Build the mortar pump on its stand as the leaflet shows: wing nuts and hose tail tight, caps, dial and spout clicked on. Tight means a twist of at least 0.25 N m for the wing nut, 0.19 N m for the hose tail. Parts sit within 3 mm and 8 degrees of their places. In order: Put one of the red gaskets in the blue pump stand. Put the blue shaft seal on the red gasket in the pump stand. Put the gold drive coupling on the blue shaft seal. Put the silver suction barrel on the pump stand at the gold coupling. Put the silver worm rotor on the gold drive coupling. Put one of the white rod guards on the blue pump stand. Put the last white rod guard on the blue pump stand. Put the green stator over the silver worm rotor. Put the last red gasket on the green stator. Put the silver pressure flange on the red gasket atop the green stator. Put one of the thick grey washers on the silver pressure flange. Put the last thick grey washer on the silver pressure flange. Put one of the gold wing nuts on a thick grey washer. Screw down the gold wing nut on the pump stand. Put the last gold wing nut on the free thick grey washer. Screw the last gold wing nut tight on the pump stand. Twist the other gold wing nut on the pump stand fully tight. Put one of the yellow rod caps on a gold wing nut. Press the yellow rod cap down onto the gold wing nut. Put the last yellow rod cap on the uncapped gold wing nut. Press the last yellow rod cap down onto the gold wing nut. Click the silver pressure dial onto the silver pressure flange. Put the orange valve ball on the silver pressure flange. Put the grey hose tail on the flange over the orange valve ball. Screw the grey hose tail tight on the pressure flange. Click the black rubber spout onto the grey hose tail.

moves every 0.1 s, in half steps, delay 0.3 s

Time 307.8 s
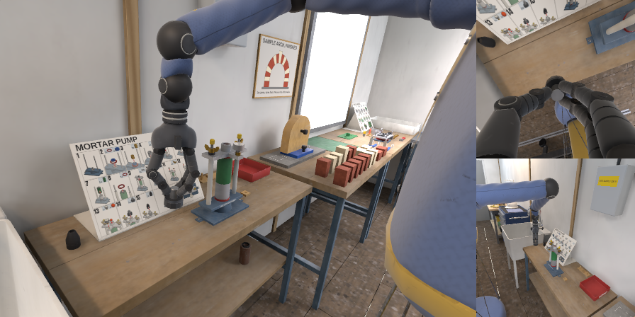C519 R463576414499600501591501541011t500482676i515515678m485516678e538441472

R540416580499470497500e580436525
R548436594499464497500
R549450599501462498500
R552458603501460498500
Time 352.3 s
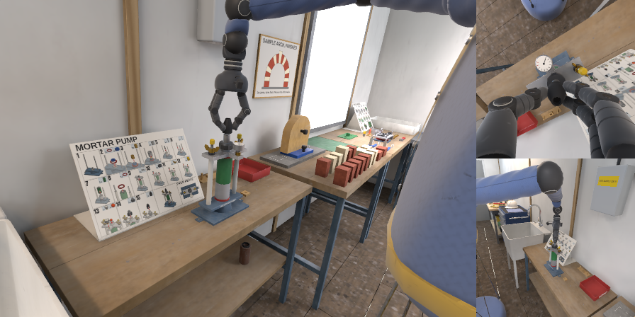C519 R496547477500600500404500472024t500475676i515522678m485522677e597428493

R501498498497500501500
R501498498496500500500
R501500498496500500500
R501504498
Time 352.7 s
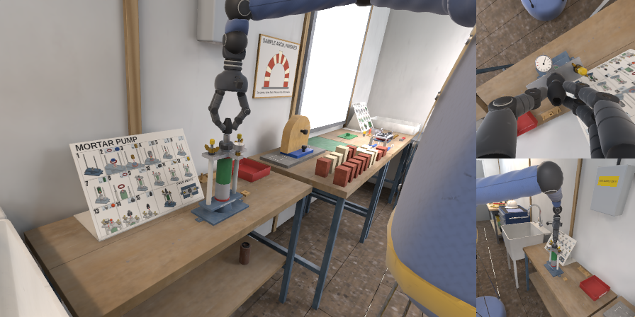C519 R496547477500600500404500472024t500475676i515522678m485522677e597428493

R501506498
R499506497
R499508497
R500508496
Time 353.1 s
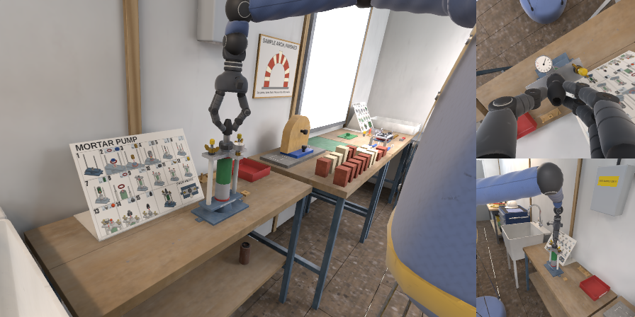C519 R496548477500600497404499472024t500475676i515522678m485522677e598429493

R500508496
R499506497
R499506497
R500506496
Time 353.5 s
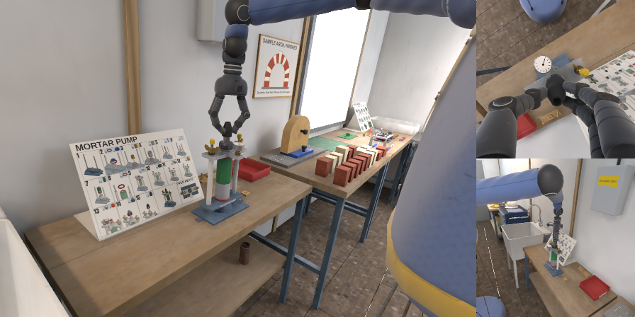C519 R496550477500600497404499472024t500475676i515522678m485522677e598430494

R500506496
R502506497
hold
R499496497
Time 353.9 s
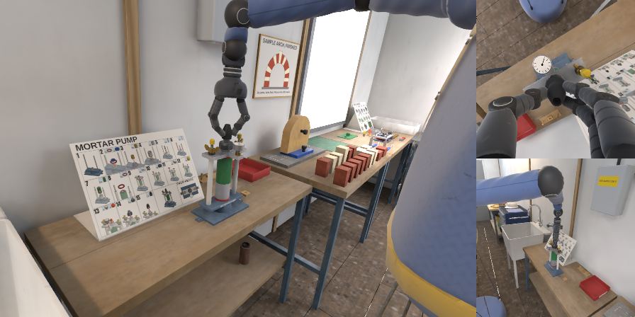C519 R496552477500600497404499472024t500475676i515522678m485522677e597431494

hold
hold
R500496496m500490497
hold
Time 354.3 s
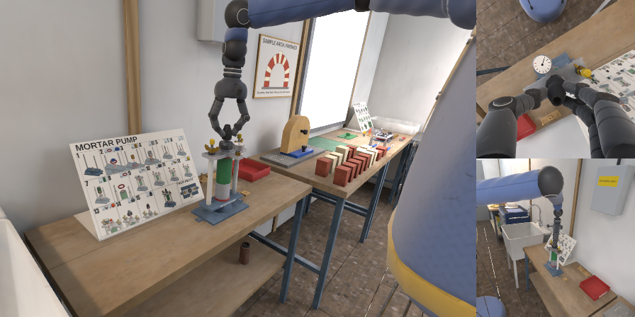C519 R496552477500600497404499472024t500475676i515522678m485522677e597432494

hold
Rt500508498i500492498m500495499
Rt500499500i500499500m500499500
Rt500499500i500501500m500501500
Rt500498500i500503500m500503500
Rt500497500i500504500m500504500
Rt500495500i500507500m500507500
Rt500495500
Rt500498500
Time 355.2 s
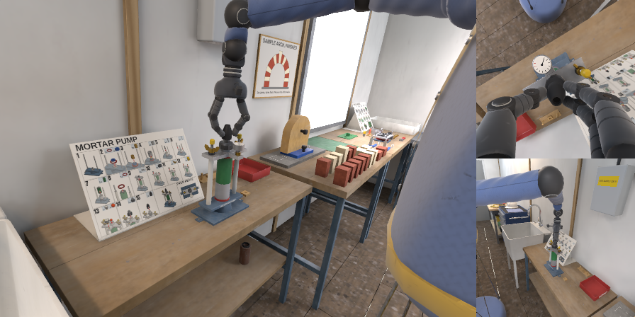C519 R496552477500600497404499472028t500473676i515523678m485523678e597432494

hold
hold
hold
hold
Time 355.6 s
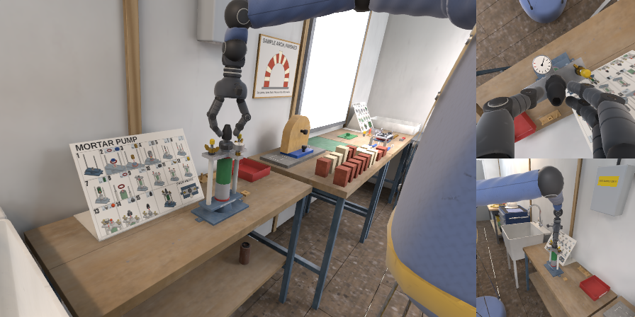C519 R496552477500600497404499472040t500468676i515531678m485530678e597432494

hold
hold
R502496497
hold
R501496498
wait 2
R500478496t500495500i500504500m500505500
R500456496t500490500i500510500m500510500
R500432496
R503418495e512458491
R512416486e514434483
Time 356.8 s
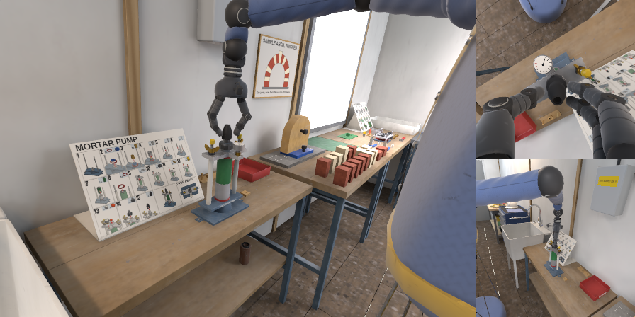C519 R496552477500600497404499472040t500468676i515531678m485531678e598431494

R526424474501500498500e523434483
R552442453503500499500e542462491
R572466438e555480497
R579478434501500498500e554464489
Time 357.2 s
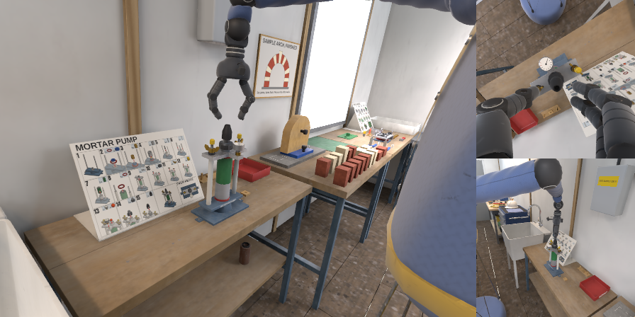C519 R497535476499600497404498472059t500458676i515540678m485540678e601421492

R571482439502500497500e544464488
R552486449e533482494
R533492466501500498500
R514496483
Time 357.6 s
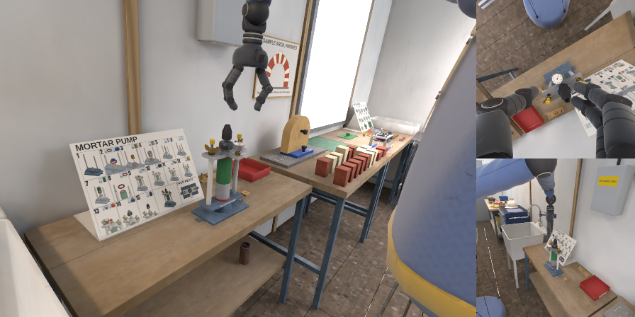C519 R511526465499600499404499472060t500458676i515541678m485540678e612412489

hold
hold
hold
hold
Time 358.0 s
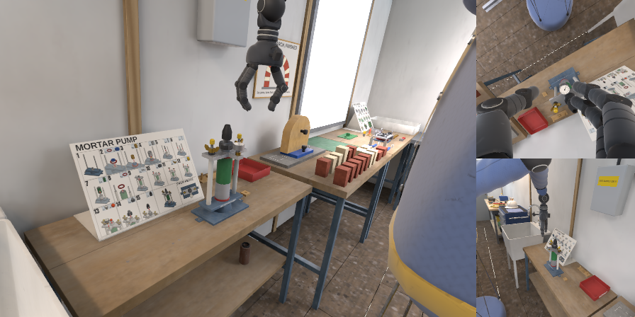C519 R519525458500600501404500472060t500458676i515541678m485540678e617409488

hold
hold
hold
hold
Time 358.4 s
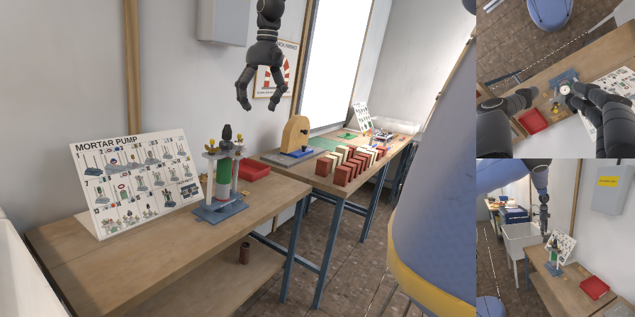C519 R519525458500600500404500472060t500458676i515541678m485540678e617409488

hold
hold
hold
hold
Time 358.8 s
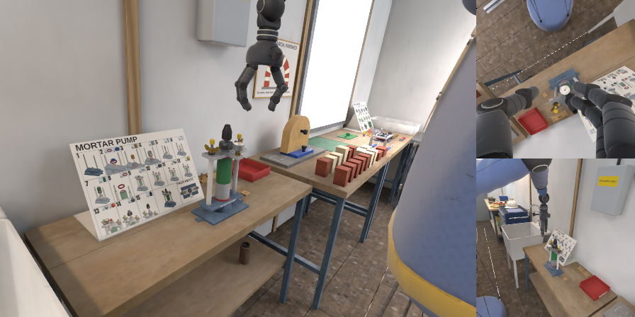C519 R519525458500600500404500472060t500458676i515541678m485540678e617409488

hold
hold
hold
hold
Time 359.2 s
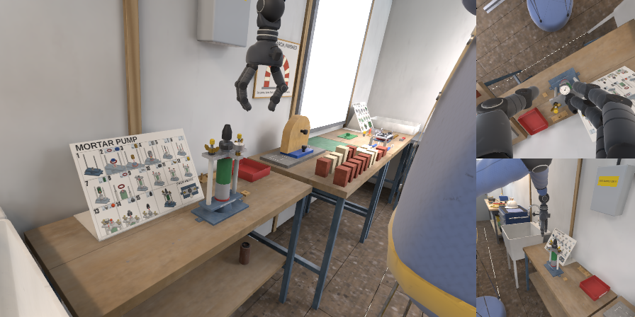C519 R519525458500600500404500472060t500458676i515541678m485540678e617409488

done
